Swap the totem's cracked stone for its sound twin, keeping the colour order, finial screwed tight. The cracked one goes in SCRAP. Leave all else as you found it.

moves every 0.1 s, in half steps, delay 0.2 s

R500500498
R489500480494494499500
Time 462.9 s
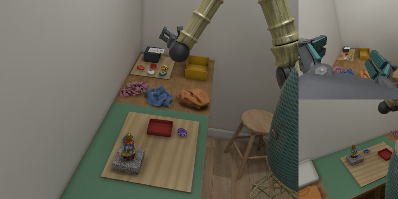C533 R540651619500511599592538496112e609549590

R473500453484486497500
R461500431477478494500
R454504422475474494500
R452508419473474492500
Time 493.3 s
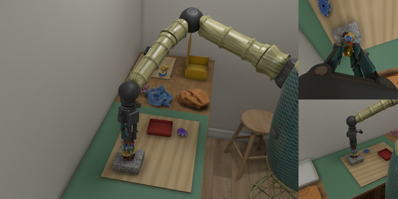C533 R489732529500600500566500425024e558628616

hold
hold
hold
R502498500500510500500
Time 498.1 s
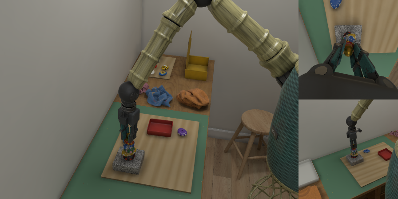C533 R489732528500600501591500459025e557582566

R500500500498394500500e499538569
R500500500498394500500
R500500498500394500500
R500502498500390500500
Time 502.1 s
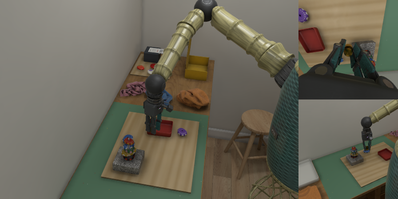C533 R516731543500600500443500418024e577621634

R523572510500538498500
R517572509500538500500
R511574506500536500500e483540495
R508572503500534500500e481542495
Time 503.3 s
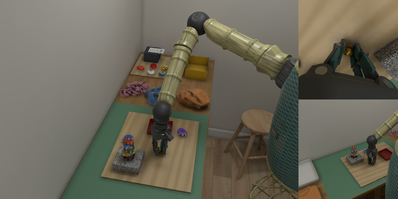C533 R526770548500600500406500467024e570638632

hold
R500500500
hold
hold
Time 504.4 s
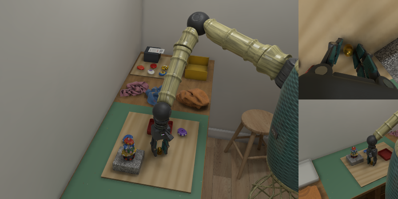C533 R526770548500600500405500467042e570638632

hold
R500468498500504500530
R500436498498508500500
R498424498494518499500
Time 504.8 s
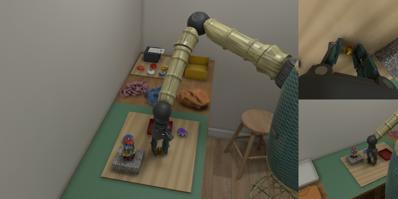C533 R526770548500600500405500467042e570638633

R497428495492528497500
R489428492490532496500e535482524
R484430489490534498500e533488524
R478432488490534500500e526486516
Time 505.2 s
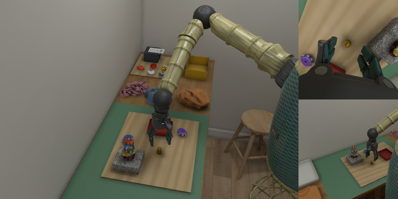C533 R525753548501600495401500484072e577632637

R472434483488534500500
R465442478488532500500
R457448475490532500500
R452454474489534502500
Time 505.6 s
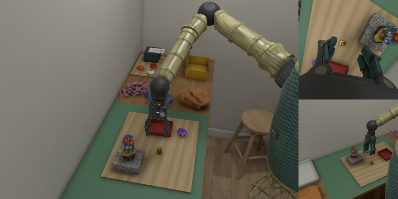C533 R520738545499599486400500510072e583628641

R446462471489534502500
R442470468489534504500
R439476466489532504500
R437484465491532505500
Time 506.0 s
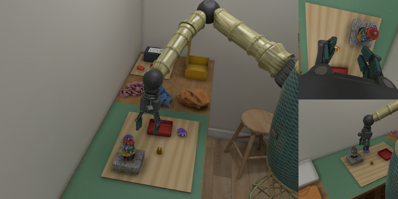C533 R508728539493598480406501535072e581625639

R439490466491532507500
R446494469493530507500
R457498477495522505500
R474498488497512506500
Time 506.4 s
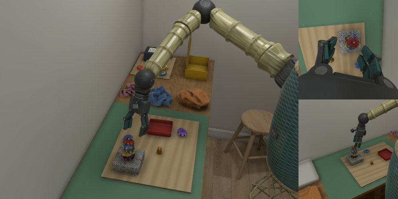C533 R495725532484596476418501557072e575623632

hold
hold
R502500500500500500500
hold
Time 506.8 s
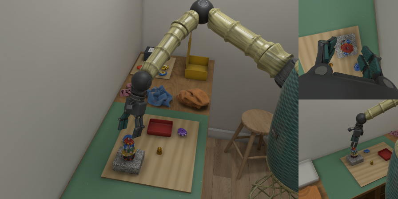C533 R490725529480595475423500563072e571622629

hold
hold
hold
R492524489
R483550479
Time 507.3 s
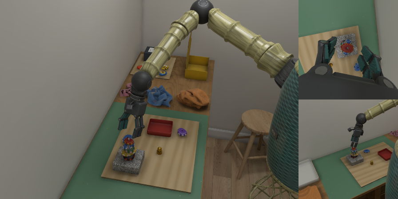C533 R490725529480595475423500563072e571622629

R484556483
R493542495
R502522500
hold
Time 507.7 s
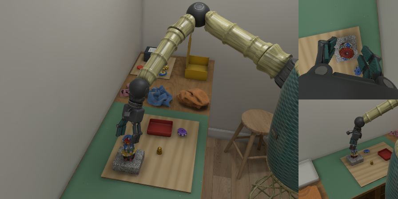C533 R487734526480595476423500563072e566625625

R500500498
hold
R500500500500500500466
R502498500
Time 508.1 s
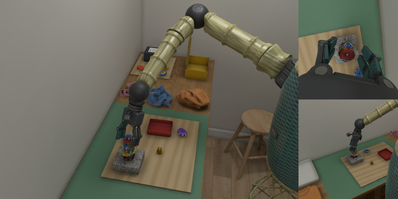C533 R488737527480595475423500563072e566626625

hold
hold
hold
hold
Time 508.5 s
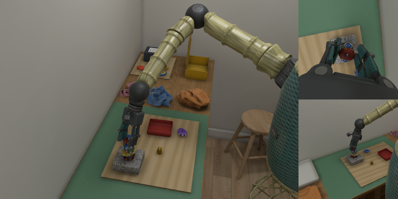C533 R488736527480595475423500563048e566626625

R500476500
R500450498
R500434498500502500500
R505430497e519474509
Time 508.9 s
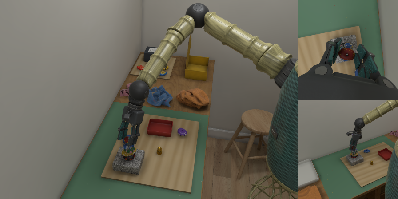C533 R488733527480595475423500563048e566626625

R509418493500504500500e524468512
R520412487500506500500e525462508
R543428475500506500500
R565456460500506498500
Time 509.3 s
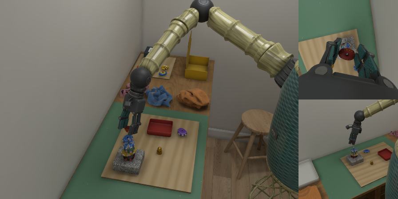C533 R489716526479595476424500566048e571619627

R574494455500506498500
R574528455500506500500
R567554460500506500500
R556572467500506498500
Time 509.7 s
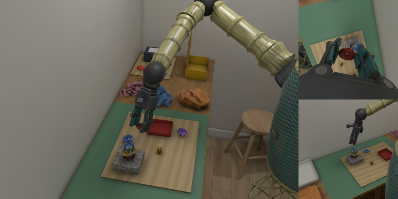C533 R501709519478595477427500569048e574611627

R543584475500506498500e467528480
R534592479500506500500e463540480
R525594486498506500500
R520596489498506500500
